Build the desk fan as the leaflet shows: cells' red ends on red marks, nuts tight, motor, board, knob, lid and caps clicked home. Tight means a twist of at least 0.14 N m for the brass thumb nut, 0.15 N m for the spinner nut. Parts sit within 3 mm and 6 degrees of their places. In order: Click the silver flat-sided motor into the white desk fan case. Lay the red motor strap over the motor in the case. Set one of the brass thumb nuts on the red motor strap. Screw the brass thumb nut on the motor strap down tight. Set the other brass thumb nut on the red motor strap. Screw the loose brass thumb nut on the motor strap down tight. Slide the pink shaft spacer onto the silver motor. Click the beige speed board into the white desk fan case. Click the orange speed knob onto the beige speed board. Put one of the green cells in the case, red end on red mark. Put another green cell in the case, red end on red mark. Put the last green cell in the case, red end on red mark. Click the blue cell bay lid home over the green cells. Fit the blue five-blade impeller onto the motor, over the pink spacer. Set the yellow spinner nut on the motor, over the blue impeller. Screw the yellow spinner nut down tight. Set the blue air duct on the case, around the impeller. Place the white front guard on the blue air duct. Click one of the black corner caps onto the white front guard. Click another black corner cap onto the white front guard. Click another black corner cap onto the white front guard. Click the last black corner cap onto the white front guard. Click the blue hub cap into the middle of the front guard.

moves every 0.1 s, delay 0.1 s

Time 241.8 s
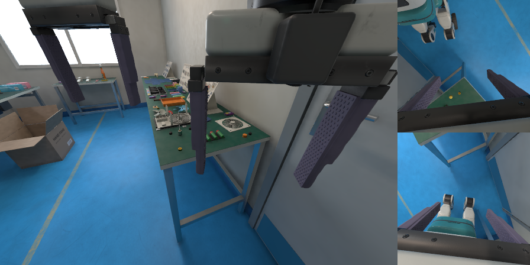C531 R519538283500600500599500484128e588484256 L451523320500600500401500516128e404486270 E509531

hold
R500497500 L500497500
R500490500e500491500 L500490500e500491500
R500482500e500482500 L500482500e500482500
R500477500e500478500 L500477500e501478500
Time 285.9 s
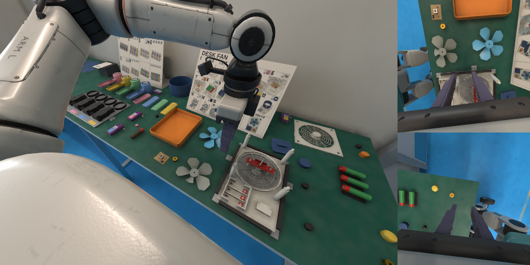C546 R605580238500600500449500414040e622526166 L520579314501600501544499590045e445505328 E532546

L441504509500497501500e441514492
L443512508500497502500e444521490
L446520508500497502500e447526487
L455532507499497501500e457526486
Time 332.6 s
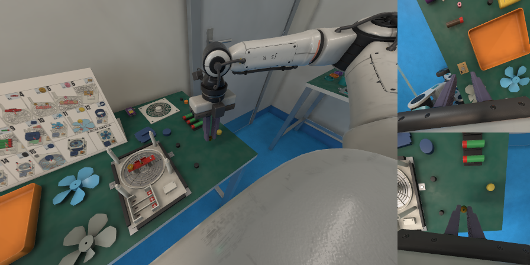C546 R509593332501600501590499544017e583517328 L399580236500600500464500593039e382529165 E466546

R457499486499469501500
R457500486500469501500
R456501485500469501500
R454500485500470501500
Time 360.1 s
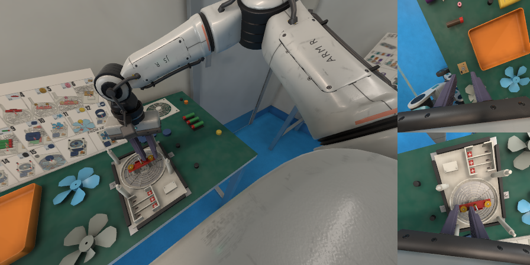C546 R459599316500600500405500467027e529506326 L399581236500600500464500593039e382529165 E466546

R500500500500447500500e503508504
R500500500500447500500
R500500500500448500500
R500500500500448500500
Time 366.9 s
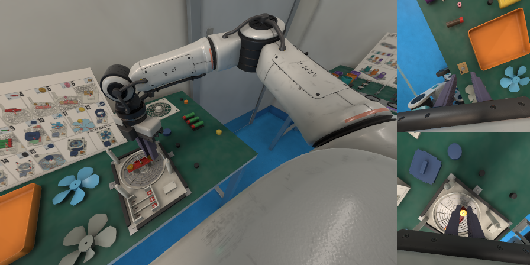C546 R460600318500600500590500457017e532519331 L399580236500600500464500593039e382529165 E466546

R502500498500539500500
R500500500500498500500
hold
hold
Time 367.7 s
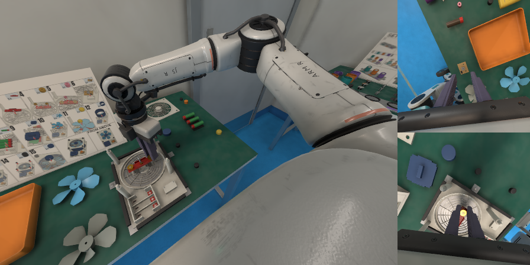C546 R460600317500600500584500446017e532519331 L399580236500600500464500593039e382529165 E466546

R502500498500538500500e500492498
R502500498500536500500
R501500499500523500500
R500500499500509500500
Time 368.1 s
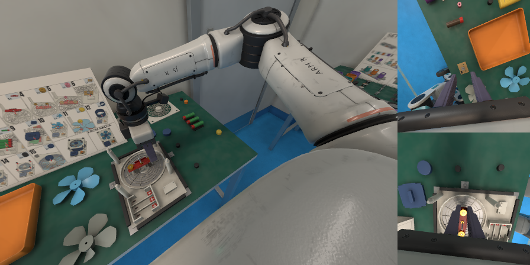C546 R461600317500600500547500412018e533516331 L399580236500600500464500593039e382529165 E466546

R500500500
hold
E502500
E515500
E540500
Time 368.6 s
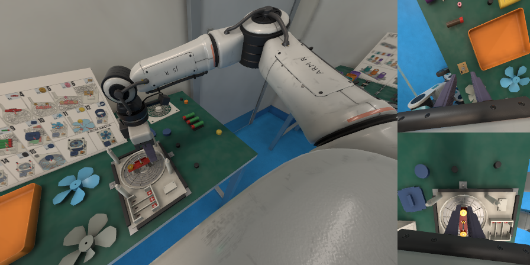C546 R461600317500600500543500410018e533516331 L399580236500600500464500593039e382529165 E466546

E572500
E603500
E628500
E644500
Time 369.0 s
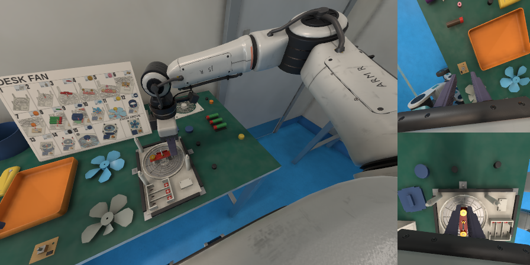C546 R484600324500600500519500402018e557516319 L404580262500600500489500599039e369529198 E481546

E651500
E647500
E632500
E608500
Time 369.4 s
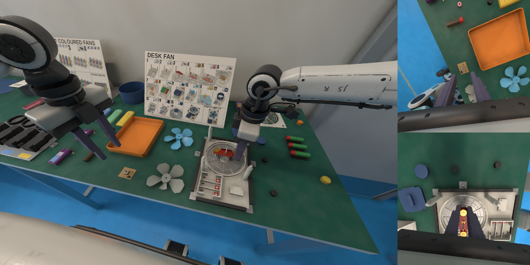C546 R544600316500600500457500410018e600516268 L443580313500600500550500586039e376529283 E518546

E577500
hold
hold
hold
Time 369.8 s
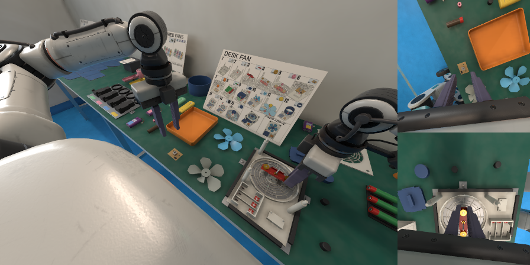C546 R574600293500600500425500433018e607516228 L479580329500600500580500560039e406529327 E540546

hold
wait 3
R500500500500500500510
hold
hold
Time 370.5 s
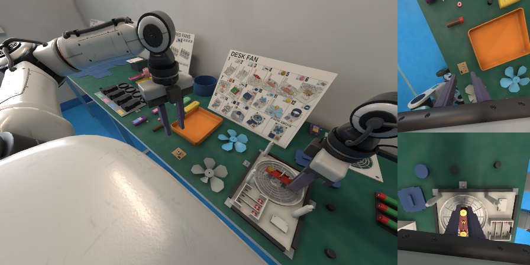C546 R575600291500600500424500435018e607516225 L481580330500600500581500559039e408529329 E542546

hold
hold
hold
R500496500500500500512 L498501503
R500484499 L492505514
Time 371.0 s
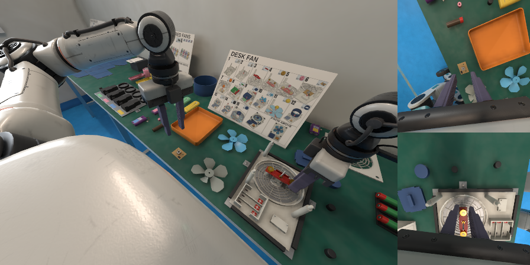C546 R575600291500600500424500435038e607516225 L481580330500600500581500559039e408529329 E542546

R502472495 L484509526
R506464484 L477512536
R512463472 L473514543
R517471460 L472515546
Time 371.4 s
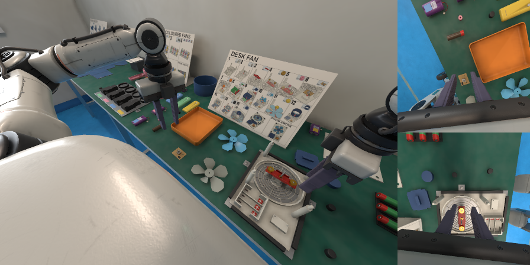C546 R577587286500600501424500435040e608511220 L474585343500600499581500559039e403533325 E542546

R520481453e513491452 L471515547
R521491449 L471516548
R521497448 L472517548
R522499447 L473518546
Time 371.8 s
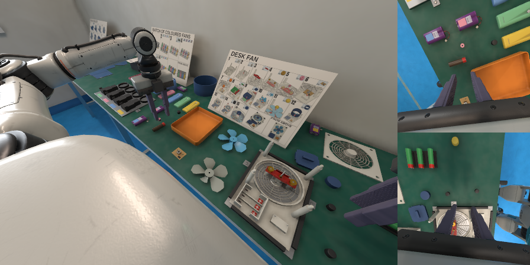C546 R585580266500600501424501435040e614507199 L461592363500600498581501559039e399535322 E542546

R523500447 L476519540
R522501447 L484520528
R522501447e495518444 L491518516
R522501447e490520445 L497510507
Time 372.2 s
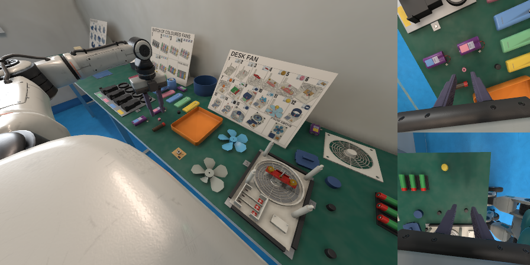C546 R595580243500600501424501435040e616514173 L452600378500600498581501559039e401536323 E542546

R521501450
R518501456 L501500501
R514501466
R508501482
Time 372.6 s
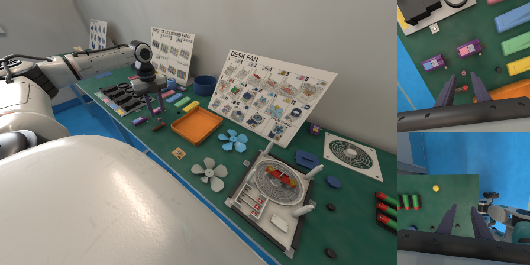C546 R603580223500600502424501435040e611525150 L451601379500600500581500559039e401536324 E542546

L500500500
hold
hold
L500509500500500500488
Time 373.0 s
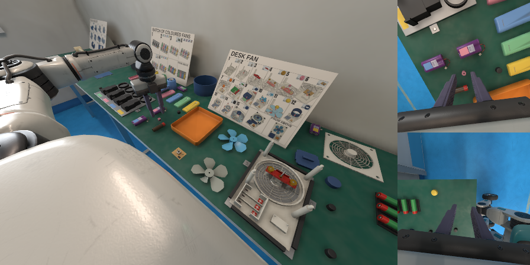C546 R604580220500600501424500435040e609528146 L451602379500600500581500559039e401536324 E542546

L500519500
R500500500 L500521500
L500516500
L500509500
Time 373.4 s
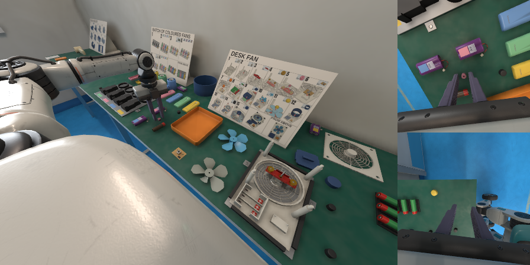C546 R604580220500600500424500435040e609528147 L451609379500600499581501559027e401536324 E542546

hold
hold
L500500500500500500473
hold
hold
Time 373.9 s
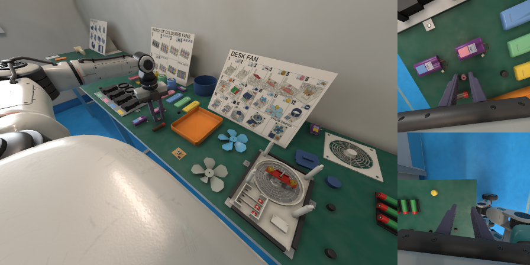C546 R604580220500600500424500435040e609528147 L451610379500600500581500559027e401537324 E542546

hold
hold
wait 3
E492500
E469500
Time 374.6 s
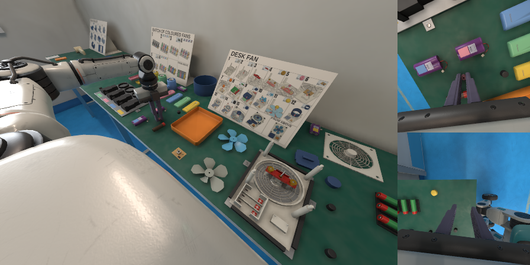C546 R604580220500600500424500435040e610528147 L451610379500600500581500559012e401537324 E542546

E436500
E405500
E385500
E381500
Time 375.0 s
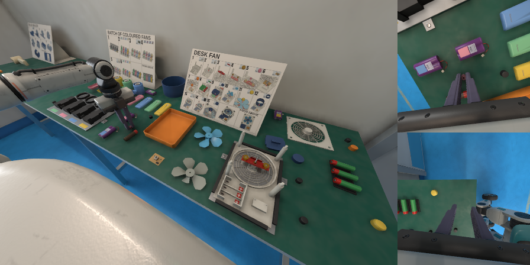C546 R603580250500600500445500416040e629528180 L411610359500600500561500579012e379537292 E525546

E396500
E426500
hold
hold
